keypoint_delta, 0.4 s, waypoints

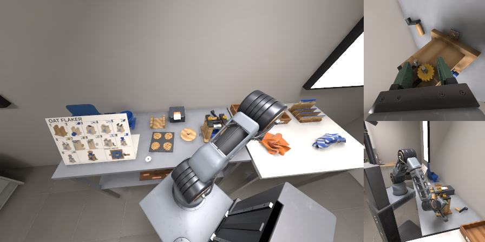R 309 627 502, -48 54 69, 5 80 -59, 54. Base. Head -44 49. Camera 742, 0 76 65, 100 0 0

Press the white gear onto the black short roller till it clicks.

R529443492476514478494509475 B500500500
